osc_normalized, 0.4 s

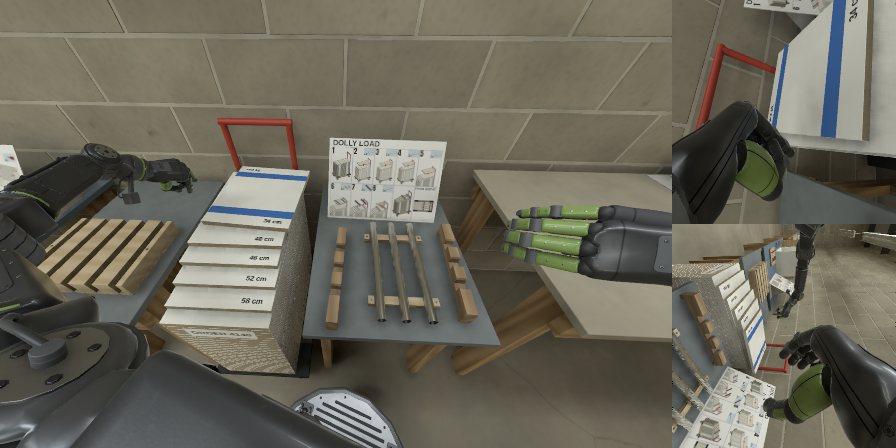R 383 -163 385, 64 45 -63, -45 88 17, 57, tips 15 11 124, 21 83 125, 3 82 126, -12 82 122, -28 84 110. L 474 680 192, 32 28 -90, -80 59 -10, 0, tips 21 -44 80, 18 -47 124, 6 -43 75, -10 -40 66, -23 -39 60. Base. Head 21 46. Camera 96 30 634, 65 25 -72, 35 -94 0

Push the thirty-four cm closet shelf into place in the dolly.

[0.000, 0.000, 0.000, 0.000, 0.000, 0.000, -0.19, 0.000, 0.000, 0.000, 0.000, 0.000, 0.000, 0.000, 0.000, 0.000, 0.000, 0.000, 0.000, 0.000, 0.000, 0.000, -0.035, -0.038, -0.143, -0.119, -0.136, -0.195, 1.00, 0.000, 0.000, 0.000, 0.000, 0.000, 0.000, 0.000, 0.000, 0.000, 0.000, 0.000, 0.000, 0.000, 0.000, 0.000, 0.000, 0.000, 0.000, 0.000, 0.000]
